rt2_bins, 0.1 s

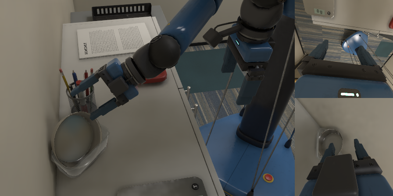R 677 -305 188, 70 -53 -48, 7 -62 78, 64. L 491 -18 266, 1 -4 -100, -74 -67 2, 94. Camera 1016 107 707, -59 -41 -70, -57 82 1

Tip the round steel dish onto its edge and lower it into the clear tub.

0 123 132 138 128 128 128 38 128 128 128 128 128 128 0
